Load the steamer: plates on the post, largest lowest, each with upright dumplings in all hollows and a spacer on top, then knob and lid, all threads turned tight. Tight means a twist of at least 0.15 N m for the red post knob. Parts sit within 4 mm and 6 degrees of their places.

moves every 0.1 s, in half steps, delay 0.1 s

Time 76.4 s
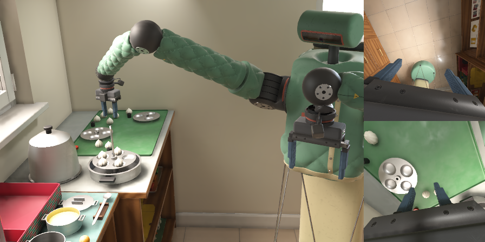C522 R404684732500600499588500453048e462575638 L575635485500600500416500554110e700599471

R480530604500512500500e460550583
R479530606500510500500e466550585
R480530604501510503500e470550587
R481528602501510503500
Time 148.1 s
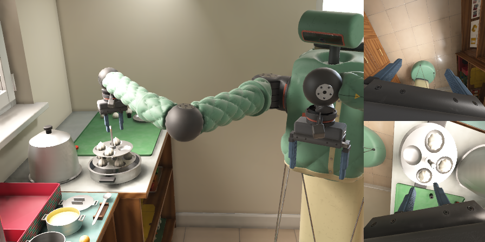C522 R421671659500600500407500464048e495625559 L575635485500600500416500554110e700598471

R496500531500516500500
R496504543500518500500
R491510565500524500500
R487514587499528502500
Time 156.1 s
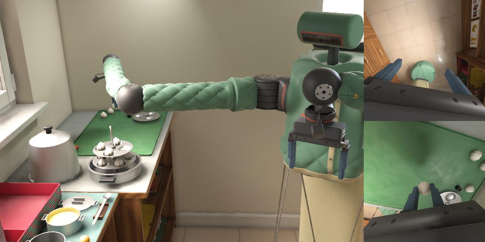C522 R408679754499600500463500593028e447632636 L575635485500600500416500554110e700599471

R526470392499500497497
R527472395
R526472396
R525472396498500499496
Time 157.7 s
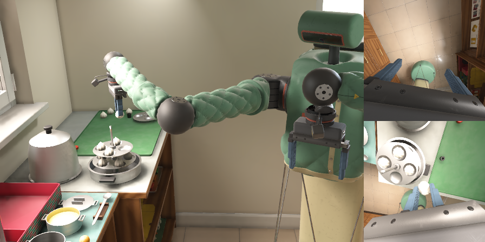C522 R428657661499600500463500593027e494622561 L575635485500600500416500554110e699598471

R526484403e587482440
R521486416e585456450
R516486433e569468461
R512492455
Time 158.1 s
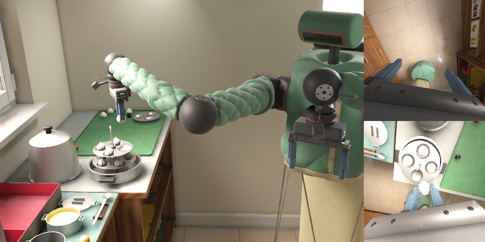C522 R432655645499600500463500593027e510615551 L575635485500600500416500554110e699598471

R506496470
R501498486
R502498494
hold
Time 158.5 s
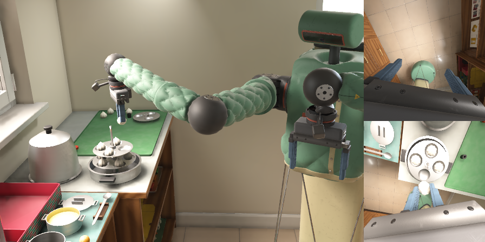C522 R432655640500600500462500593027e514616548 L575635484500600500416500554110e699598471

hold
hold
R499498502
hold
hold
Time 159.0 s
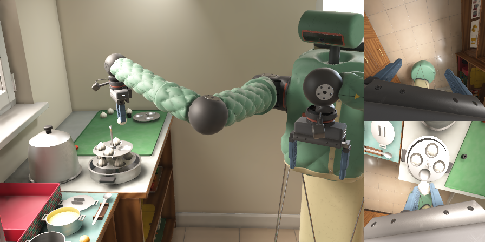C522 R432655640500600500462500593027e514616548 L575635485500600500416500554110e700598471

R500498504
R500498506
hold
hold
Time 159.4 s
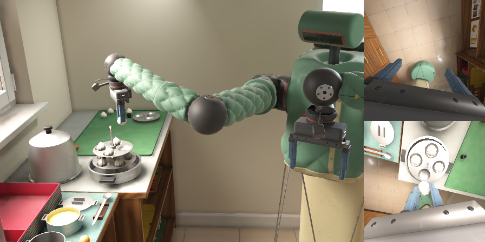C522 R432655641500600500462500593027e513616548 L575635485500600500416500554110e700598471

hold
R499508502
R499520502
R500538500
R500554500501500498500
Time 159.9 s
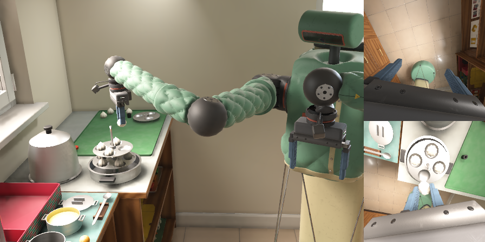C522 R432659641500600500462500593027e513619548 L575635485500600500416500554110e699598471

R499572502e504548491
R499578502
R501572503
R501558503
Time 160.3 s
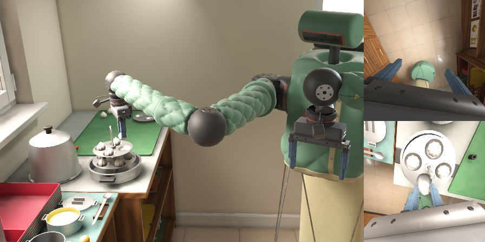C522 R432675641501600500463500593027e513628547 L575635485500600500416500554110e699598471

R501538503
R501528503
R502520501
R502514501500500500518
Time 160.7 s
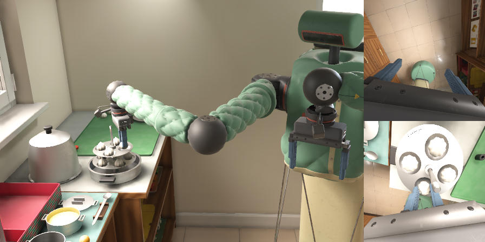C522 R432683641500600500462500593027e513632547 L575635485500600500416500554110e700598471

hold
R501500503
hold
hold
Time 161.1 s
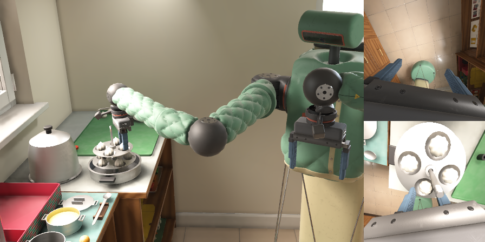C522 R432683641500600500462500593045e513633547 L575635485500600500416500554110e700598471

hold
R499490502
R499478502
R501462503
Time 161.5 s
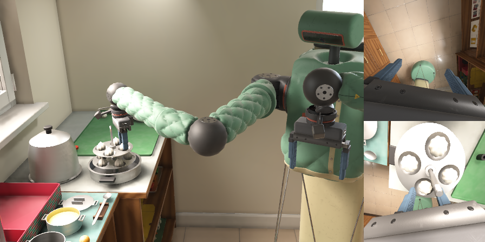C522 R432682641500600500462500593045e513632547 L575635485500600500416500554110e699598471

R501450503
R501452503
R501460503500500500503e508480497
R501476503
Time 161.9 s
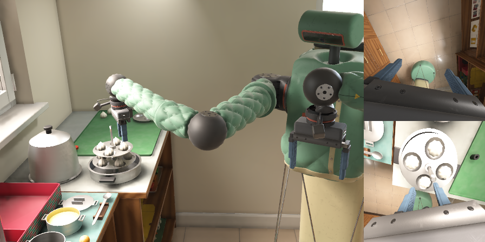C522 R432672641500600500463500593048e513626547 L575635485500600500416500554110e700598471

R501490503499498502500
R501504503
R501510503
R501510503
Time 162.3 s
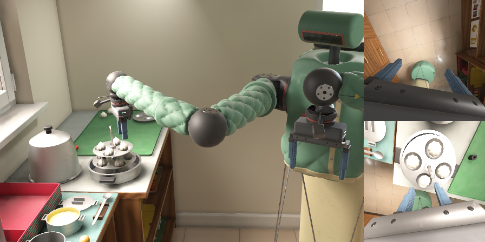C522 R432673641500600500462500592048e513626547 L575635485500600500416500554110e699598471

R501504503
hold
hold
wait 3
R501506503
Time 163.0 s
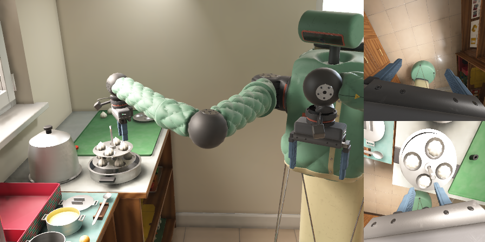C522 R432674641500600500462500592048e513626547 L575635485500600500416500554110e699598471

R501514503
R499526504
R499536504498502499500
R499538502
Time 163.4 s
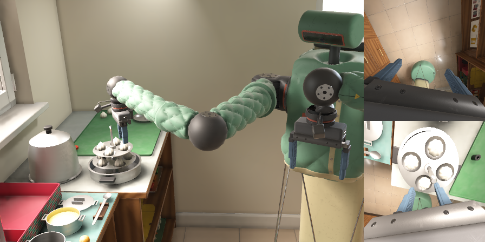C522 R432679641500600500462500593048e513630547 L575635485500600500416500554110e699598471

R501532503500500500497
R501520503500500500496
R501512503
R501506503500500500497
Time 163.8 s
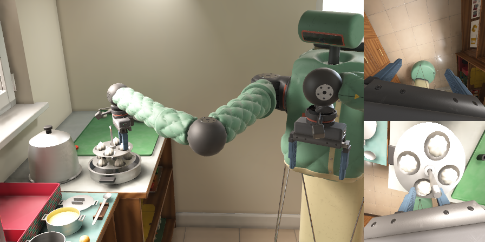C522 R432684641500600499463501593044e512633547 L575635485500600500416500554110e699598471

hold
hold
R501498503500500500497
hold
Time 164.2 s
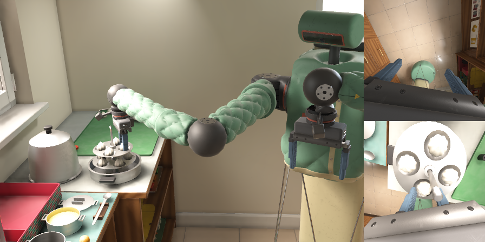C522 R432685641500600500462500593038e513633547 L575635485500600500416500554110e699598471

R501498503500500500497
hold
R500498500500500500497
hold
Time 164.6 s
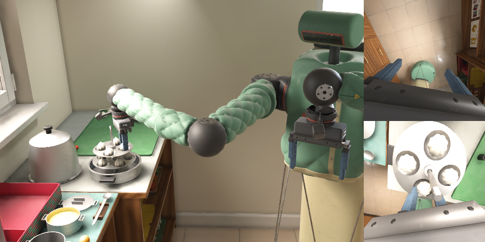C522 R432685641500600500462500593034e513633547 L575635485500600500416500554110e699598471

hold
R501498503
R501498503500500500497
R501498503500500500496
R501498503500500500509
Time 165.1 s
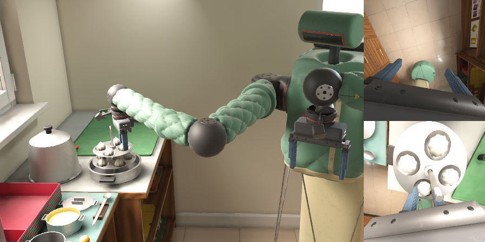C522 R432685641500600500462500593030e513633547 L575635485500600500416500554110e699598471

R501496503500500500497
R502492501
R503490499
R503496499500500500509
R504502501500500500515
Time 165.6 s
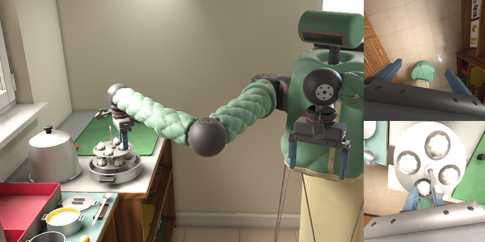C522 R432684641500600500462500593030e513633546 L575635485500600500416500554110e699598471

R502504501
hold
hold
hold
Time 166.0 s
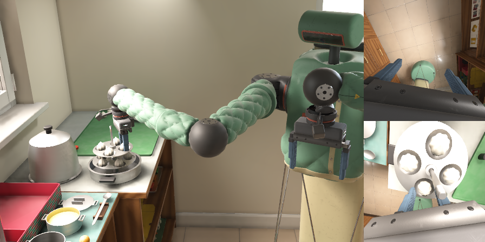C522 R433685640500600500462500593045e513633546 L575635485500600500416500554110e699598471

hold
R501486503
R501472503
R500450504
R496430509497500501497e499462502
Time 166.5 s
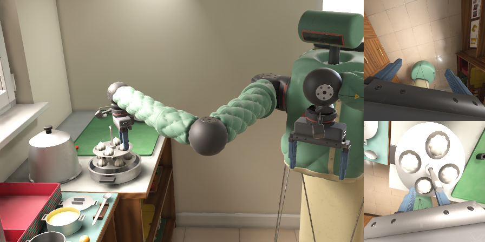C522 R433679641500600500462500593045e513631547 L575635485500600500416500554110e699598471

R488418525496498505500e483446515
R478414545494494509500
R468420565493492512500
R459428576491492516500
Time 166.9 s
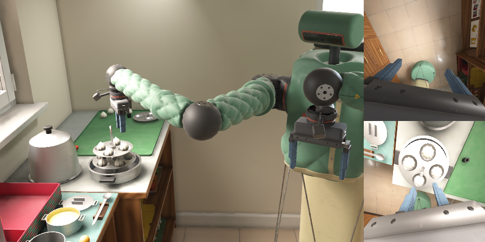C522 R428662649495600496459501591042e506617553 L575635485500600500416500554110e699598471

R457448580491492518500
R459466581491490518500
R461498575489490517500
R465528566488490519500
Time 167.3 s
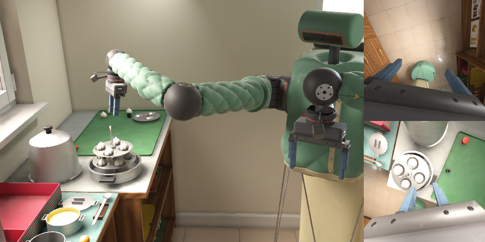C522 R418657666482597487452503588042e493608565 L575635485500600500416500554110e700598471

R467558560490490520500e452504543
R472578553491490518500
R474590550491490518500
R476590549491492518500
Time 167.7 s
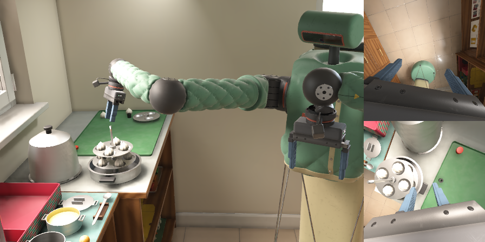C522 R412674678471593478445502584042e481609576 L575635485500600500416500554110e699599471

R478586545491492516500
R478580543491492516500
R483568536494494515500
R488554530496496511500
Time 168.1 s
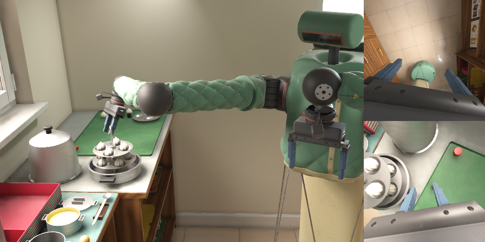C522 R407689685463589472441501581042e471615587 L575635485500600500416500554110e700599471

R492536520497496507500
R495522513
R499510508499498504500
R500504504
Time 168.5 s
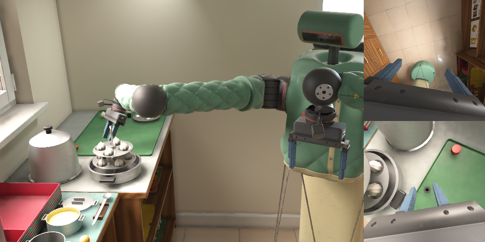C522 R406696688460587470440500580042e467617591 L575635485500600500416500554110e700599471

hold
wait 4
R504494500
R505494498
hold
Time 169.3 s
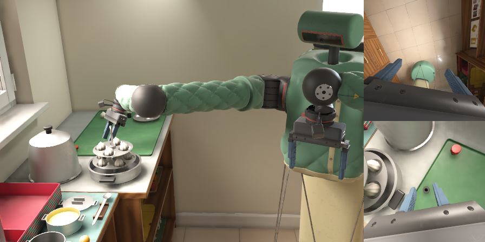C522 R406696688460586470439500580042e467617591 L575635485500600500416500554110e700599471

hold
hold
R502504501
R502514501
R502528501
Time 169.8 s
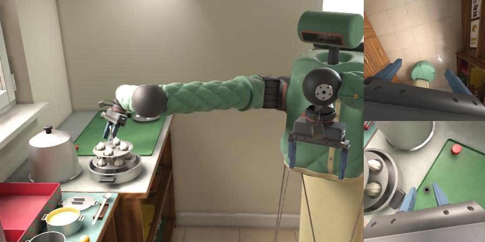C522 R406697688460586470439500580042e467618591 L575635485500600500416500554110e699599471

R501538503
R501540503
R502532501
R502522501
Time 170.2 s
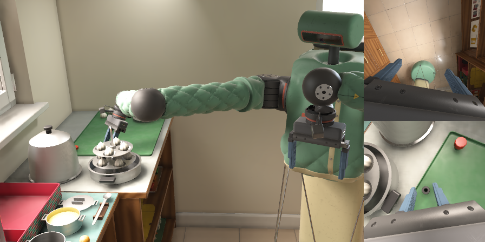C522 R406705688460586469439500580042e466622592 L575635485500600500416500554110e700599471

R502514501
hold
hold
R504496501501500498460
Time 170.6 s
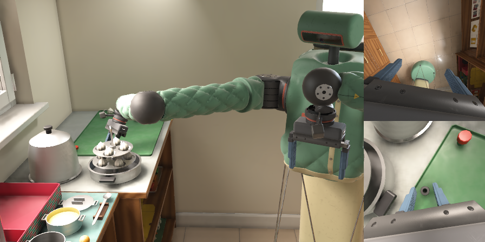C522 R406708688460586469439500580042e466624592 L575635485500600500416500554110e700599471

R504496501501500498460
R502496501500500500460
R502496501499500502477
hold
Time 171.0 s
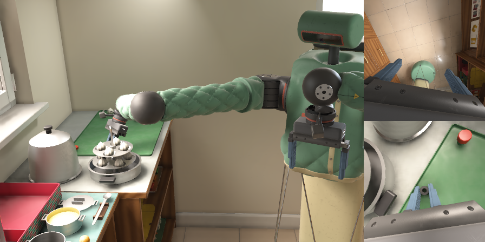C522 R406708688461587470439500580021e466624592 L575635485500600500416500554110e700599471

hold
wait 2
R502486501
R502472501
R503450499
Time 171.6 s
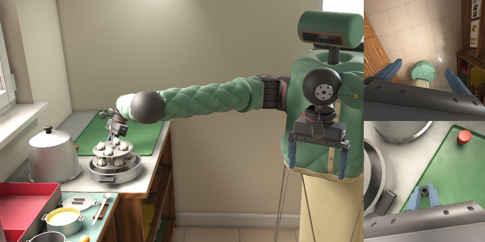C522 R406707688460587470439500580020e466622592 L575635485500600500416500554110e700599471

R503432497
R505412493
R507398488
R512392475
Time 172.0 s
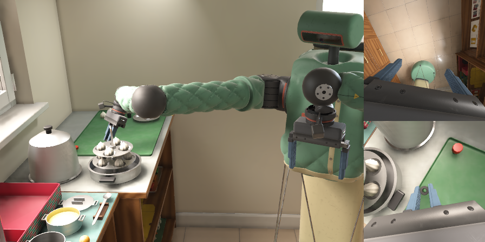C522 R406692687460587470439500580020e469614590 L575635485500600500416500554110e700599471

R518398466
R520402454
R523408449
R526414439
